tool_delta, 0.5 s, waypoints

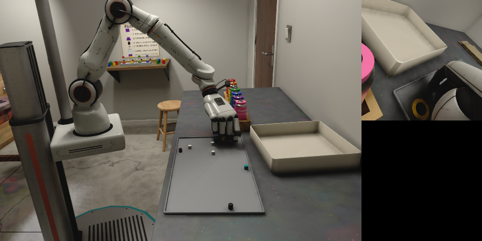R 158 510 1075, 2 100 -3, 42 -3 -90, 28, tips 23 32 154, 23 102 156, 9 61 106, -14 57 93, -30 55 84. Base. Camera 517, -2 36 93, 100 6 0

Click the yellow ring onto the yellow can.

R500500501500500500487t501508500i501490500m500500500r500500499l500500500 B500500500
